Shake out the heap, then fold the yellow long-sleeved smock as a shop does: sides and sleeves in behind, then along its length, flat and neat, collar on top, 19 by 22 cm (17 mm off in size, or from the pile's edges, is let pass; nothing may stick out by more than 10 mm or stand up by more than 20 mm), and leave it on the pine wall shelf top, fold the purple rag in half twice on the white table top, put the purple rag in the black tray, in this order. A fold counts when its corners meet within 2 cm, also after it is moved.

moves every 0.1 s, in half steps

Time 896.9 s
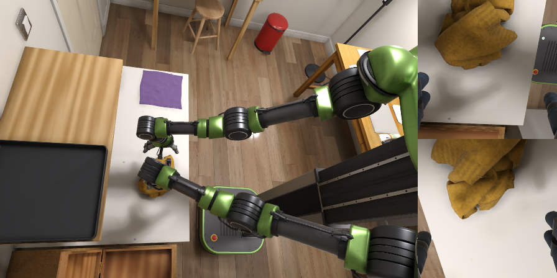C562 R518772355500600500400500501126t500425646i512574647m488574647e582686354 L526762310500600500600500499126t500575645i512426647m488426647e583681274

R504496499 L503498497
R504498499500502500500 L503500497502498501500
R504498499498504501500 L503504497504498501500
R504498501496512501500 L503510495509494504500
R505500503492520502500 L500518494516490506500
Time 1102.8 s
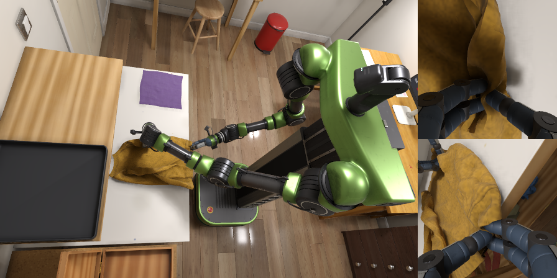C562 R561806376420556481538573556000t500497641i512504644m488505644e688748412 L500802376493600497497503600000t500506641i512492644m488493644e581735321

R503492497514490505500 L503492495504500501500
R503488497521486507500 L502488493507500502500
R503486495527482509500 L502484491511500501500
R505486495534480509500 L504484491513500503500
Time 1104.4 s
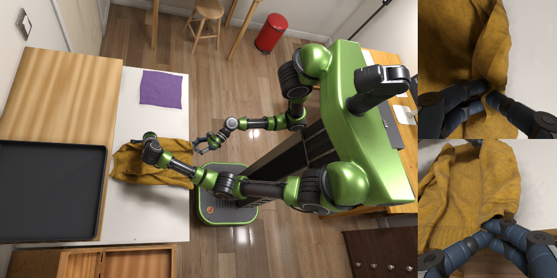C562 R562799372418554482488514598000t500497641i512503644m488505644e689748404 L500795368488597522496477597000t500506641i512492644m488493644e589745310

R503492489538476508500m500483492 L502494479511500503500
R503492489538476508500 L502492479511500503500
R501494489538476508500 L504496478511500503500
R501494487536476509500t500518489 L504496476513498501500
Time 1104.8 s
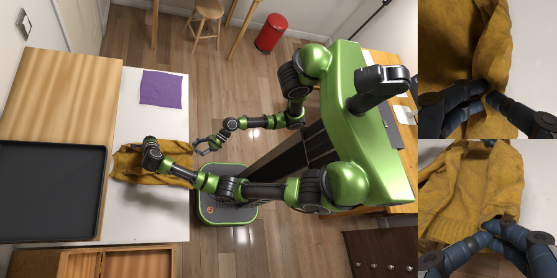C562 R562798370417554482474492596000t500498641i512503644m488505644e688749407 L501794365487595528496471596000t500506641i512492644m488493644e591747307

R503496487536476509500i500484491 L504496476511498501500
R503496487538476508500m500483491 L504496476511498503500
R503498487538476508500 L504498478513500503500
R503498487538476508500 L502498479513500503500
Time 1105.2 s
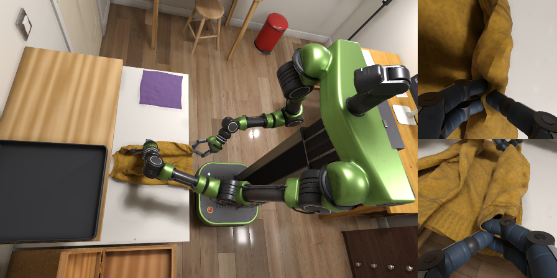C562 R562798368417553482462471588000t500498640i512503644m488505644e685750411 L501794362485593535496464593000t500506641i512492644m488493644e593749304

R503500487536478509500 L502500479513500503500
R501500487536478511500 L502502477513500503500
R502500485538478510500 L502504479513500503500
R502502485538476510500 L502506477513500503500
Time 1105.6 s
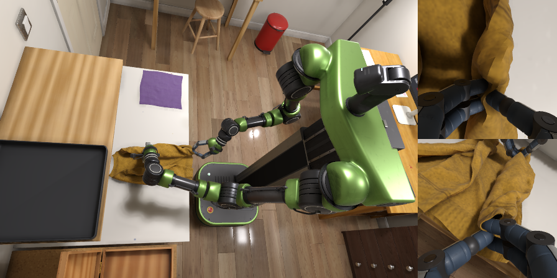C562 R562798366417552483454451574000t500498640i512503644m488505644e682751415 L501794358484590542496457590000t500506641i512492644m488493644e595751301

R502502485538476510500 L504508478513498503500
R502504485538476508500 L504510476513498503500
R502504483536478509500 L504510476513498503500
R502504483536478509500 L502510477513500503500
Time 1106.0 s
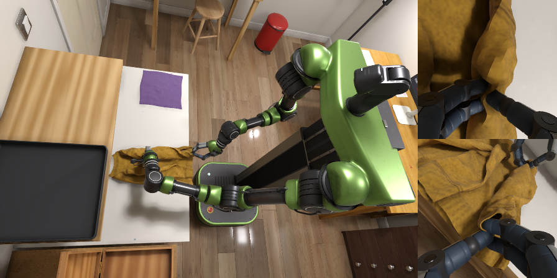C562 R562799363416552482448435556000t500498640i512503644m488505644e678752420 L501796355483586548496451587000t500506641i512492644m488493644e597752298

R502506483538478510500 L502512477513500503500
R502506483538478510500 L502512477513500503500
R502506485534478509500 L502514479513500503500
R503506487529480508500 L502512479511500503500
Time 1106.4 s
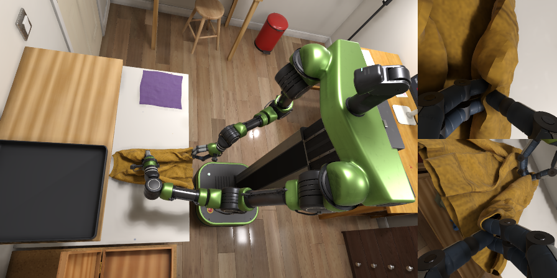C562 R562800361416550482447423534000t500498640i512503644m488505644e673754423 L501798351481582554497444583000t500506641i512492644m488493644e597752296

R503504489524486506500 L504508484509500502500
R502502491518490503500 L503506489
hold
hold
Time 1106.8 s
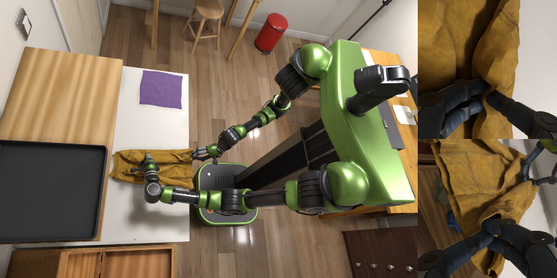C562 R562801359416550482447419524000t500498640i512503644m488505644e670754424 L501800349481580557497442581000t500506641i512492644m488493644e598753295

hold
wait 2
R502498499496502499500
R501498498491506498500
R501498496480512495500
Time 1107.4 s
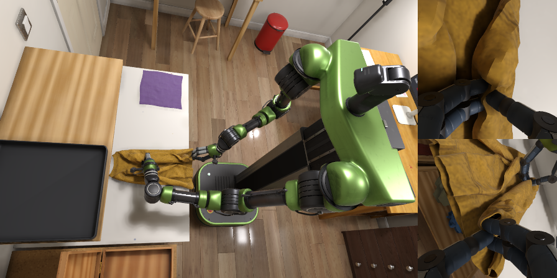C562 R562801359416551482446420527000t500498640i512503644m488505644e670754424 L501800349481580557497442581000t500506641i512492644m488493644e598753295

R500496494471516492500
R500496494464518489500
R500496494462520490500
R500496494462522490500
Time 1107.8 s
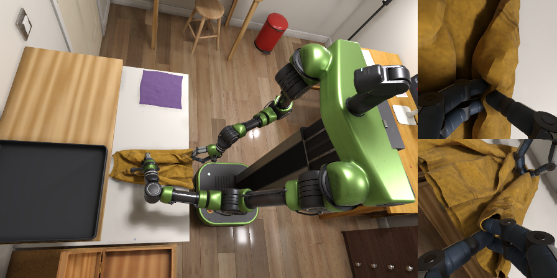C562 R562800358417552481446431548000t500498640i512503644m488505644e672754423 L501800349481580557497442581000t500506641i512492644m488493644e598753295

R500496494461522488500
R500496494461522488500
R500498494461520488500
R502498493459520488500
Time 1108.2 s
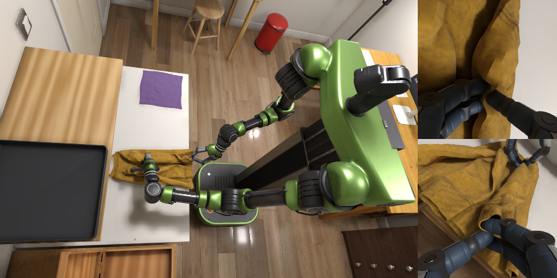C562 R562800357418553480449447568000t500498640i512503644m488504644e674753421 L501800349481580557497442581000t500506641i512492644m488493644e598753295

R502500493460522490500
R502500493462522490500
R502500493462522490500
R500498494461522488500
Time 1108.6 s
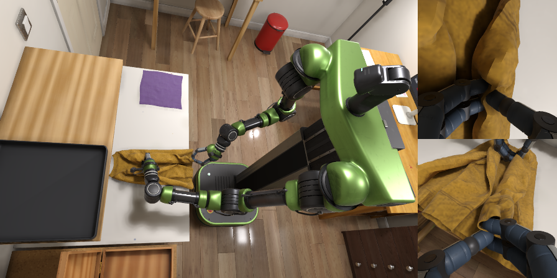C562 R562800356419554478456467584000t500498640i512503644m488504644e677753420 L501800349481580557497442581000t500506641i512492644m488493644e598753295

R500498494461522488500
R500500494461522488500
R502502493459520488500
R502502493460520490500
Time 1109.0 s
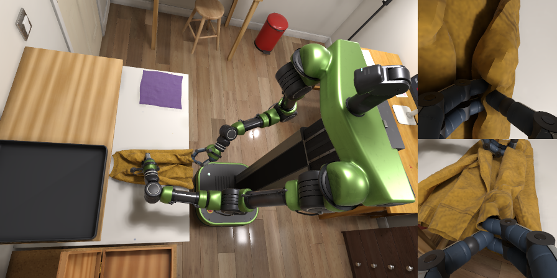C562 R562800355420555476465490593000t500498640i512503644m488504644e678752419 L501800349481580557497442581000t500506641i512492644m488493644e597753295

R502502493462522490500
R502502493462522490500
R502504493461522488500
R503506495461522488500
